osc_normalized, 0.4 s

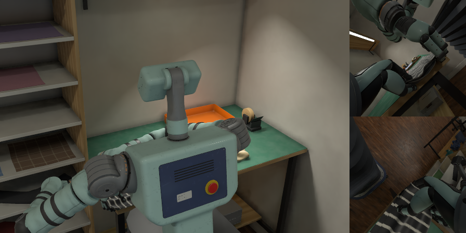R 325 113 19, 0 -57 -82, 1 82 -57, 35, tips 13 16 105, 18 64 105, 3 64 105. L 422 142 14, 0 -62 -79, 1 79 -62, 0, tips 14 -26 104, 18 -38 104, 2 -38 105. Base. Camera -853 535 1013, 78 -44 -44, -48 -88 2

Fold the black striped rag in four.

[0.000, 0.000, 0.000, 0.000, 0.000, 0.000, 0.55, 0.000, 0.048, 0.000, 0.000, -0.043, 0.000, 0.000, -0.043, 0.000, 0.000, 0.000, 0.000, 0.000, 0.000, 0.000, 1.00, 0.000, 0.000, 0.000, 0.000, 0.000, 0.000, 0.000, 0.000, 0.000, 0.000, 0.000, 0.000]
